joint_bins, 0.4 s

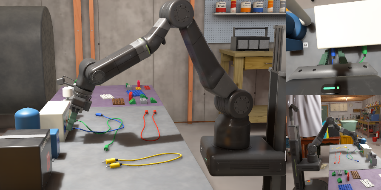R joints -20 43 73 -8 43 21, 696 143 814, 38 3 -93, 8 -100 0, 30. Torso joints 289. Base. Camera 421 1417 1189, 0 -98 -20, -100 0 -1

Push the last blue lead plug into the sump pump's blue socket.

129 115 138 126 133 135 69 128 128 128 128
